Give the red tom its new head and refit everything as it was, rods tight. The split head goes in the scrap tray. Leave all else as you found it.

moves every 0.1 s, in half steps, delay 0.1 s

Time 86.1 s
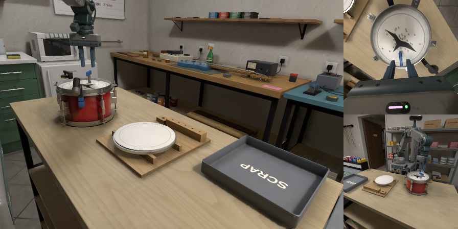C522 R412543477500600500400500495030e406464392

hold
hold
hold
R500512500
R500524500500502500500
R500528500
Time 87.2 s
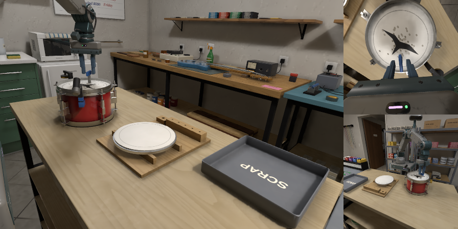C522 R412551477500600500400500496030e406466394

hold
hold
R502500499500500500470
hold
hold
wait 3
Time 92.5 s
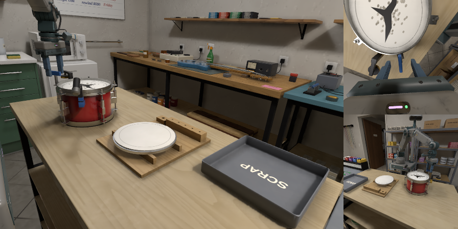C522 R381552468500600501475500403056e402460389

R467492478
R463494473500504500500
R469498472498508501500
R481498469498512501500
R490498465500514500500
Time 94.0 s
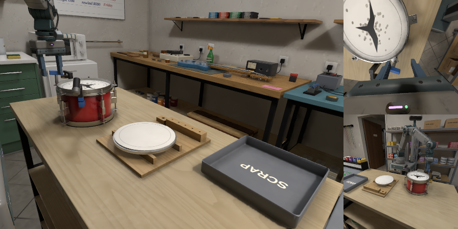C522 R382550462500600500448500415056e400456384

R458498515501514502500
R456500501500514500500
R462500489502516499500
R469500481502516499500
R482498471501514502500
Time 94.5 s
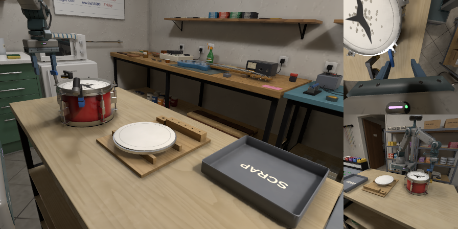C522 R372551466500600500436500423056e395458387

R496498464498514501500
R515498466500514500500
R528500476500514500500
R537500489500514500500
R538500502500516500500
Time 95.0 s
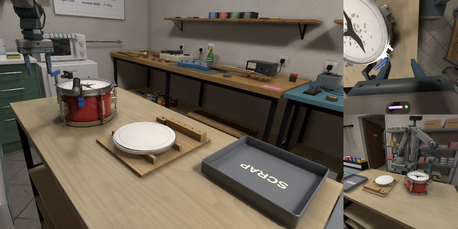C522 R372550458500600500426500432056e394454382

R532498516500516500500
R524498528500514500500
R512500539500514500500
R497502541500516500500
R475500536500516500500
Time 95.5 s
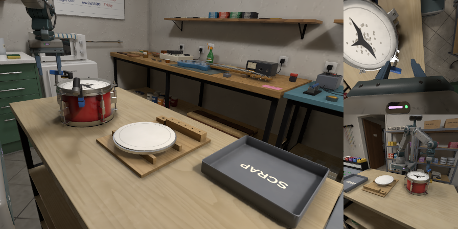C522 R379550463500600500418500443056e396456384

R460498528500514500500
R457500516500514500500
R462500504500514500500
R470500488500514500500
R475498474500514500500
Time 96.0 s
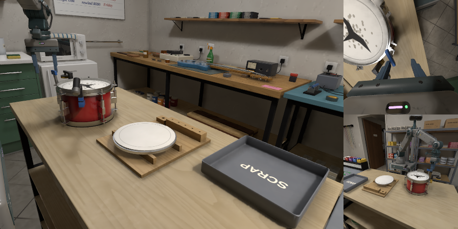C522 R371550469500600500410500456056e391461390

R488498466502514499500
R503500463500514500500
R522498472501514502500
R535498481500514500500
R537500494500516500500
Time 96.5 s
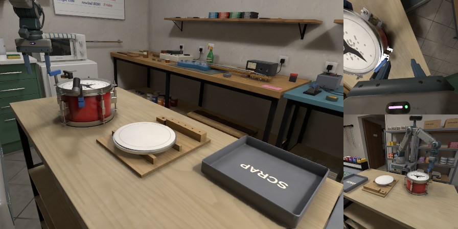C522 R369550462500600500405500468056e390455384

R534500506500516500500
R532500520500514500500
R525500535500514500500
R507500543500516500500
R490500544500514500500
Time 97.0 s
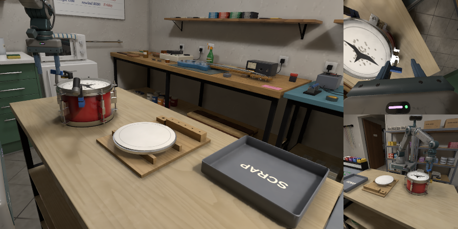C522 R378550465500600500402500481056e393457385

R480500532500510500500
R484500514500506500500
R511502490500504500500
R537506476
R534504479
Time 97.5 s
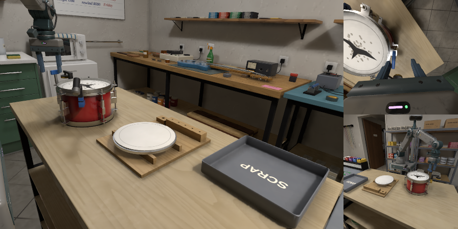C522 R376550471500600500400500490056e391461390

hold
hold
R500500500
hold
hold
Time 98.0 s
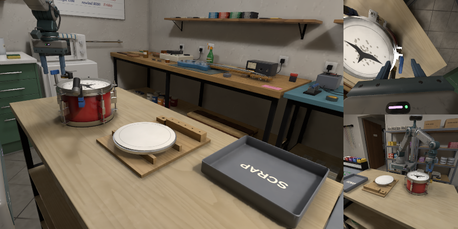C522 R380551468500600500400500490056e393459388

R499500498500500500460
R499500498500500500460
R500498500500500500460
R500498500500500500484
hold
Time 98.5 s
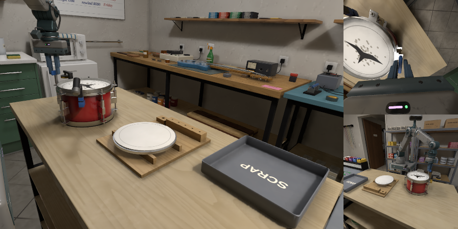C522 R381551468500600500400500490008e393459388

hold
R500500500500482500500
R500500500500452500500
R500500500500424500500
R500500500500406500500
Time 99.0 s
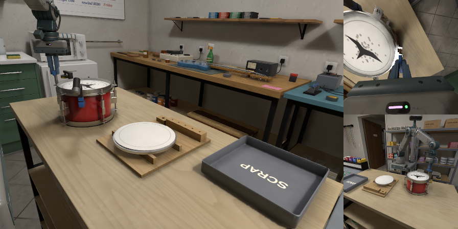C522 R381551468500600500403500474008e394459388

R498500501500396500500
R498500501498392501500
R500500500498398501500
R500500500501412502500e519502502
R500488500501438502500
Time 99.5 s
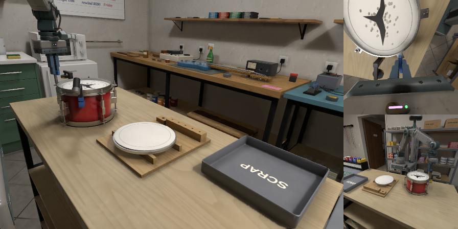C522 R381551468501600499464500407008e401460389

R499468498
R521456497500514500500
R557456493500552500500
R591470491500584500500
R609490488500604500500
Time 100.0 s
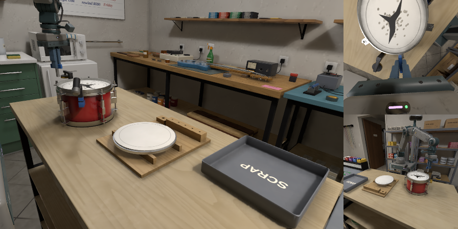C522 R386543467500600500473500404008e404457386

R615502486500612500500
R619506486500612500500
R619506486500612500500
R618506487500614500500
R618506487500614500500
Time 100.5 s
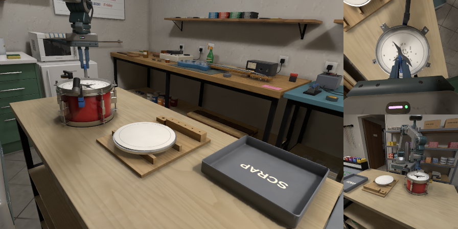C522 R417543464500600500404500473008e409455382

R618506487500614500500
R618506487501614497500
R616506488501614497500
R616506488502614499500
R618508487500614500500
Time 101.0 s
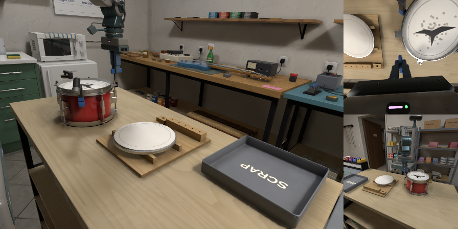C522 R448544461500600500430500572008e416459384

R618506487500614500500
R618506487502614499500
R617508485502612499500
R615512486502612499500
R592530490501590497500
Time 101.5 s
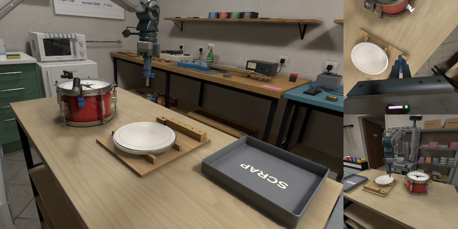C522 R480546458500600500530500595008e427470390

R555560494499554498500
R525582497500526500500
R507590501
R502580499
R498560501
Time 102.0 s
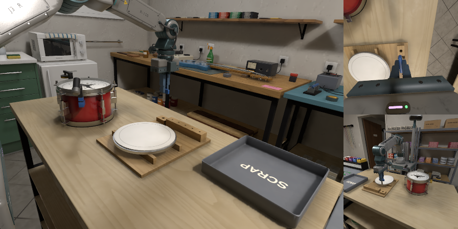C522 R495563456500600499570501571008e435482396

R497538499
R500516500
hold
hold
R501498497
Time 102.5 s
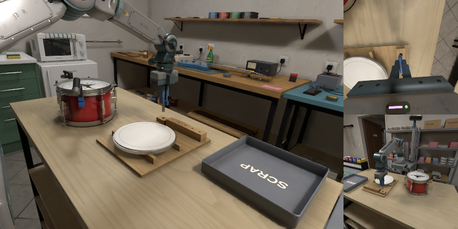C522 R494572456500600500570500571008e436485397

R501510497500502500500
R502528499
R500540500500502500500e499520512
R500538500500502500500
R500532500
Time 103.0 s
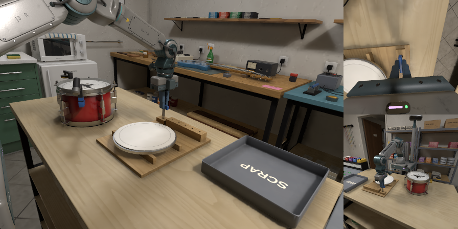C522 R495578456500600499571501570008e436488398

R500530500
R498522501
hold
hold
R500500500
hold
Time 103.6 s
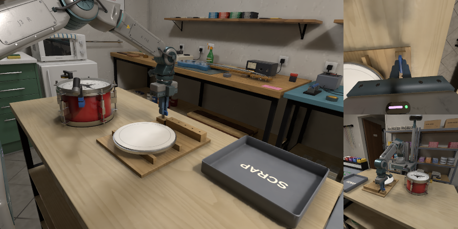C522 R494584456500600500572500570008e437491400

R500500500500500500514
R500500500500500500508
hold
hold
R499488498
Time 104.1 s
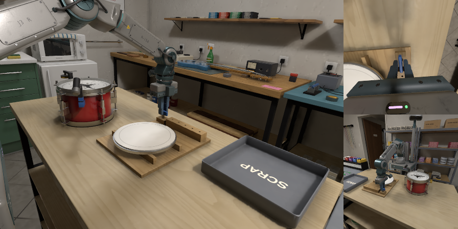C522 R494584456500600500572500570016e437491400

R499466498
R483444497
R455430493
R423430486500498500500
R398440480500496500500
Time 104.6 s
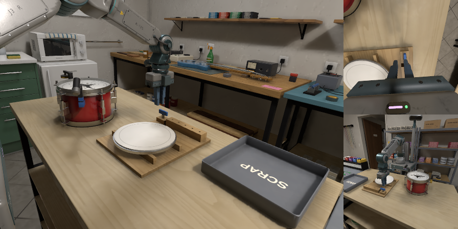C522 R488572455500600500571500570016e432483397

R386450479500496500500
R382454478500496500500
R382454478498494501500
R382452478498494501500
R386454478
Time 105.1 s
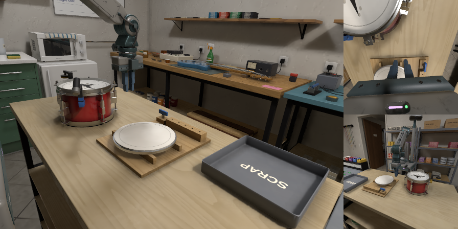C522 R457558449500600500568500574016e411461388

R391458480500498500500
R415478485498496501500
R449508491
R479522497
R493514499
